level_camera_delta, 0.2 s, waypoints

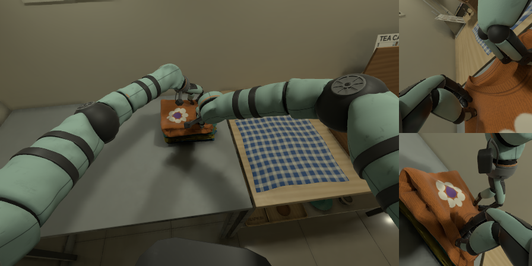R 1 513 449, 0 100 0, -21 0 98, 3, tips 13 32 104, 18 48 105, 4 47 105. L -24 513 580, -6 98 18, -89 4 -46, 11, tips 13 -28 105, 18 -51 105, 4 -51 105. Base. Head 8 46. Camera 596, -1 78 62, 100 1 0

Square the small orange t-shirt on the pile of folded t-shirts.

R503503499500500500501t500498501i500500500m500500500 L503503501500500500500t500499500i500496501m500500500 B500500500 E500500
